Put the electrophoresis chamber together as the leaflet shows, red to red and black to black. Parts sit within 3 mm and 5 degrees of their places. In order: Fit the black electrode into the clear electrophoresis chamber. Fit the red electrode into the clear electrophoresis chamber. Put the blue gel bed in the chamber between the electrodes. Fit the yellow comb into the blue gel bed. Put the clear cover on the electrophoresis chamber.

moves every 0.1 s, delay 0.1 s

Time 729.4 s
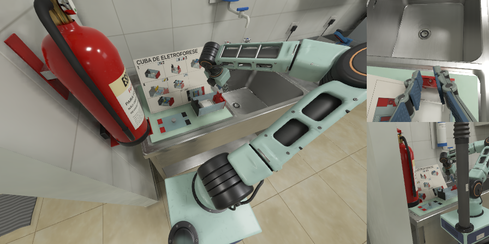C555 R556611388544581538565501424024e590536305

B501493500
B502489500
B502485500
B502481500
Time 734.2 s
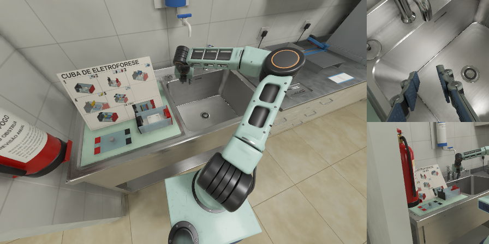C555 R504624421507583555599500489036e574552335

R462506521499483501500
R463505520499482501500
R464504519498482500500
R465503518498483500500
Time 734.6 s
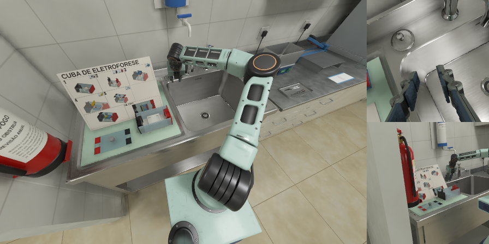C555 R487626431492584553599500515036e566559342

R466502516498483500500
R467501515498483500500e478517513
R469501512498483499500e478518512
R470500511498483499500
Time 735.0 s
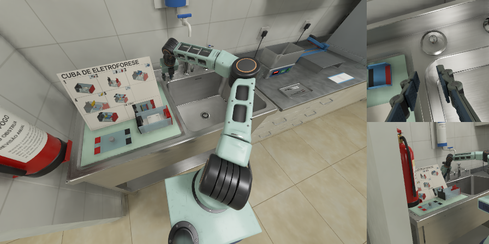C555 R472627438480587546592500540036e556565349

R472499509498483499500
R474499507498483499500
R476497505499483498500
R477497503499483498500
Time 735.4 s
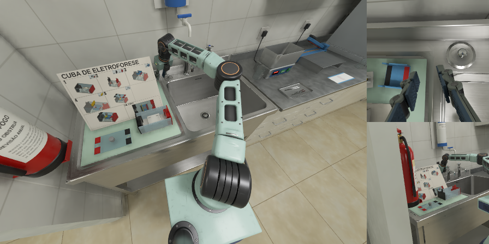C555 R460626441471589536579500562036e544571353

R480498501499483498500
R483499499498483498500
R485499496499483499500
R487499494499483499500
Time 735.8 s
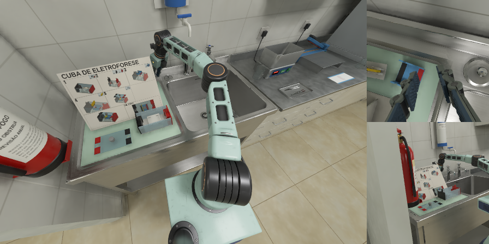C555 R452626441466590525560500580036e532573355

R490500493500483499500
R491501491500483499500
R493502489500483499500
R495502488500483499500
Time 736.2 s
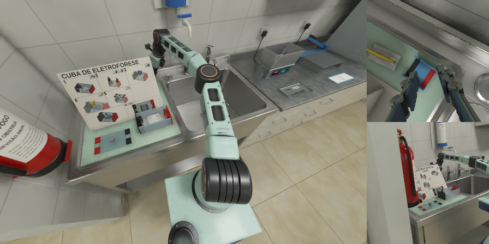C555 R447626438461591516537500593036e525575355

R495503487499483499500
R497503487499484499500
R498503488500486500500
R499502491500490500500
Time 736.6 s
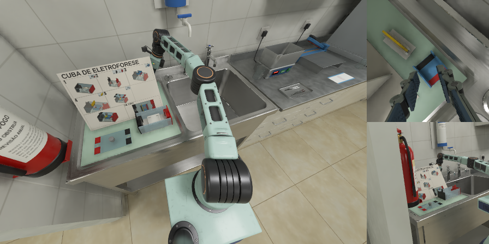C555 R446627432460591505513500599036e521576355

R500501496500495500500
hold
hold
R500504499
R499509498
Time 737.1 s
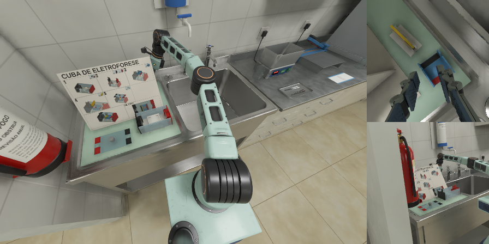C555 R445627431459591503506500600036e521577355

R499514497
R499516497
R499513499500499500500
R499508500
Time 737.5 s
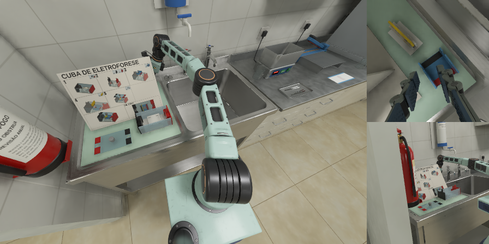C555 R445633429460591503507500600036e524579356

R499504500
hold
hold
R500500500500500500464
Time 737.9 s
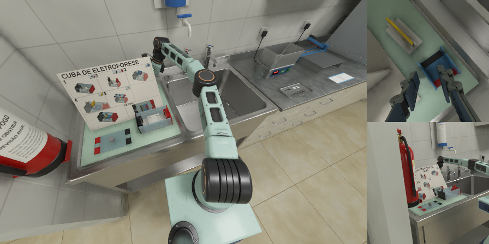C555 R445635429460591502506500600036e523581356

hold
hold
hold
hold
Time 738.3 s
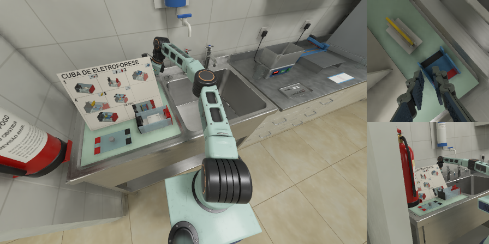C555 R445635429460591502506500600012e523581356

hold
hold
hold
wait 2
R502496500500502500500
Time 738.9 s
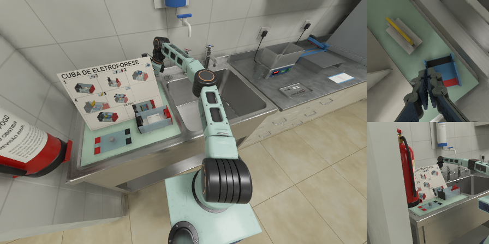C555 R445635429460591502506500600002e523581356

R504492501500504500500
R509490503500509500500
R514491505500515500500
R517493505500517500500
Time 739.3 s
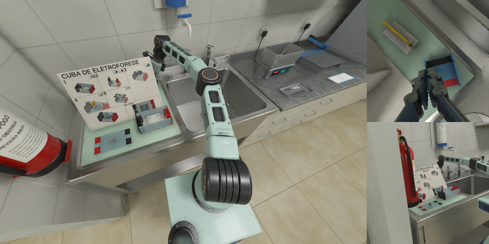C555 R448632430460592507516500599002e527579356

R518496502500517500500
R520499499500518499500e529497497
R523498494499517499500
R524498486499513500500
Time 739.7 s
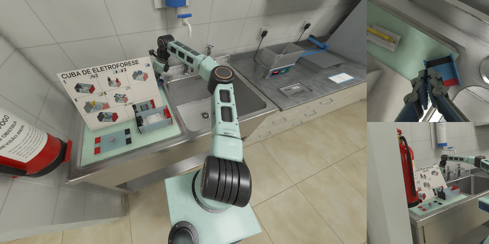C555 R456630430464592517542500591002e539576355

R525498478500509500500
R523497471500503500500
R521495467499497500500
R520492463498492500500
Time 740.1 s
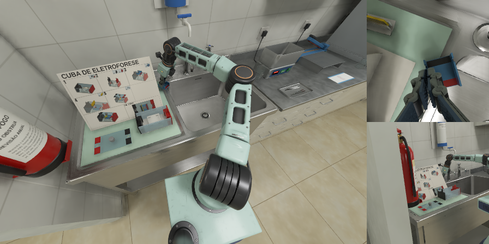C555 R466629420466592521550499586002e556573350

R519488461498488500500
R518484459499484499500e528498486
R516481460499482499500e524500487
R514480463498482499500
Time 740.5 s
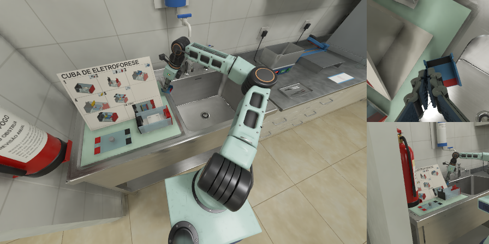C555 R474624403463592514534499594002e570571344

R512479465498482499500
R510479466499481498500
R508479468499481498500
R505479468499482499500e503496497
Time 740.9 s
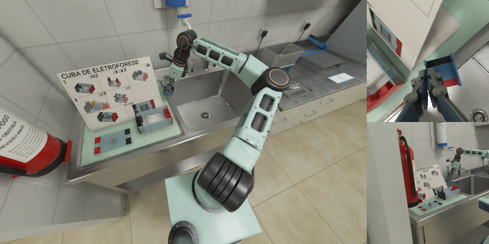C555 R479615388463593504508499600002e578569338

R502479467499482499500e502498498
R498480464499481499500e498496500
R492482462499481498500e494493502
R484487460498483497500e488492506
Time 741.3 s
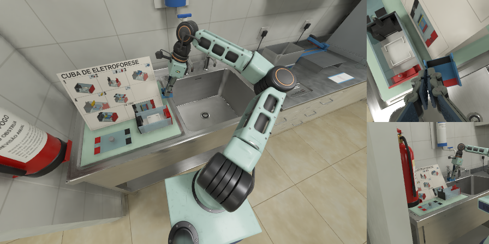C555 R480606373465593494482500598002e579567337

R478493459497487496500e481491510
R475502463496491496500
R474510468496495496500
R476519474496498495500
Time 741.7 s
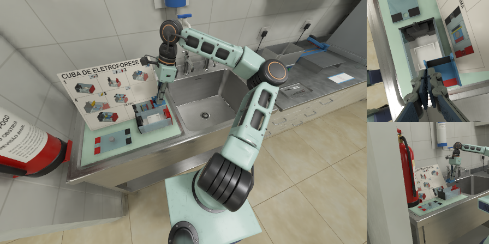C555 R471605356473595485465505594002e572563340

R480525479497500496500
R486528486498501498500
R492528492499501499500
R497521497e498511504
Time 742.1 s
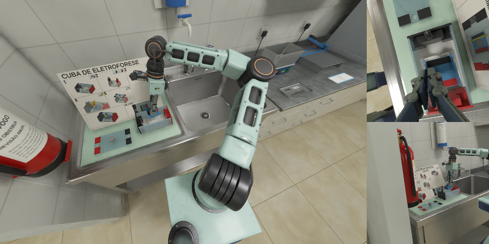C555 R463616348478596481466511593002e564563345

R499513498
R500505500500500500500
R500501500
hold
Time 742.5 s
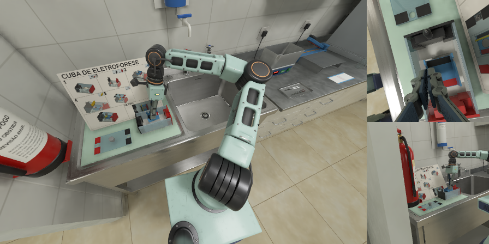C555 R462621348478596481466511593002e564566346

R500500500
R501500500
R502504498
R502508497500500501500
R502509498
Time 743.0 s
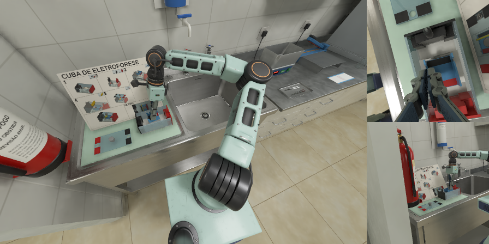C555 R463622347478596481466511593002e564566346

R501508499
R499505501
R498502503500501500500
R498501502501501500500
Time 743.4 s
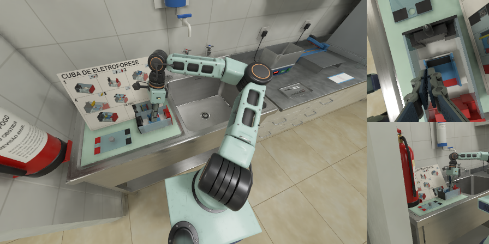C555 R463625347478595481466511593002e565568345

R498502499502501501500
R499504498505501503500
R500505497506501505500
R501506498503500508500
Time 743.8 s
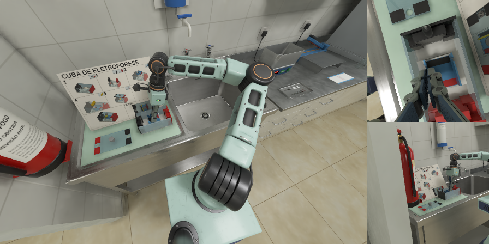C555 R462626347475596486467505594002e566568345

R502506499500499509500
R503505500499499508500
R503503500498499506500
hold
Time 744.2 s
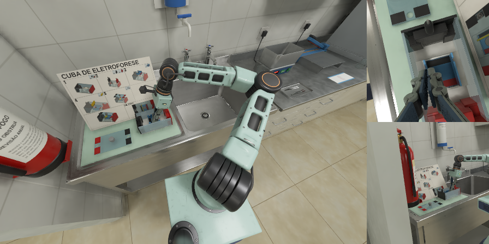C555 R464629346463592487466500594002e575574341

hold
hold
R500500500500500500510
R500500501500500500507
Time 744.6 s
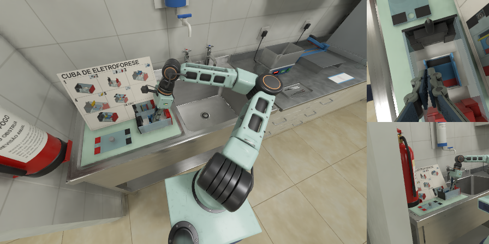C555 R464629346462592485466501594002e577576341

Re500505501
hold
hold
hold
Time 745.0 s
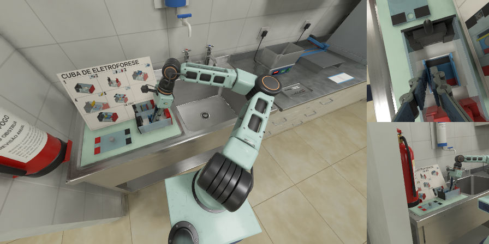C555 R464628347462591485466501594012e576577341

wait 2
R500496499
R500490500
R499479501
R499470502
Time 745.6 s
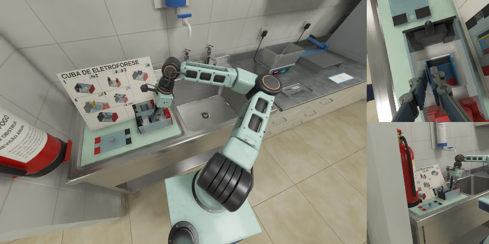C555 R464627347462592485466501594012e576576341

R499466502
R499467502
R499475502e494490501
R499484501
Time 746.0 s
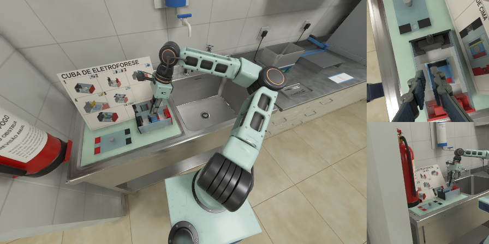C555 R464613347462592486466501594013e575568340

R500493500
hold
hold
hold
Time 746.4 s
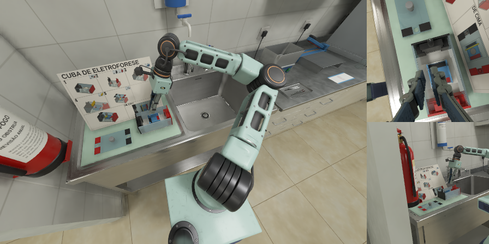C555 R464609348462592485466501594013e574567341

B500498500
B501492500
B502484500
B503476500
B504472500
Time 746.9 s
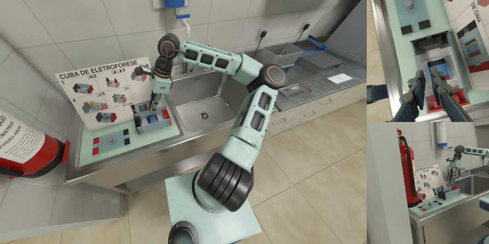C555 R464609348463592485466501594013e574567341

B504470500
B504470500
B503473500
B502479500
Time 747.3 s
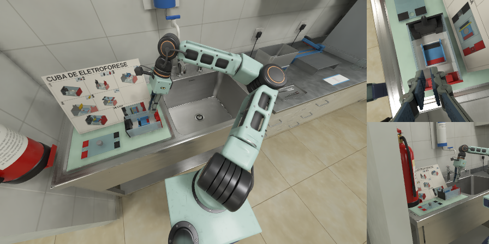C555 R464609348462592485466501594013e574567341

R499500500 B501487500
hold
hold
R499500500500500500527 B500500500
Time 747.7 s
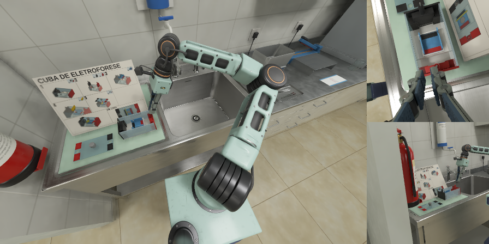C555 R463609348462591485466501594013e573567340

R500501504500500501500
R501502509499501502500
R499504515498501504500
R499505522498502507500
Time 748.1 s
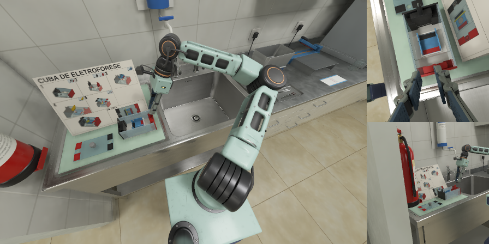C555 R464609350461591485466501594033e574568341

R499507531497503509500
R498509536497503510500
R495510541497504511500e500532504
R494511544497504512500
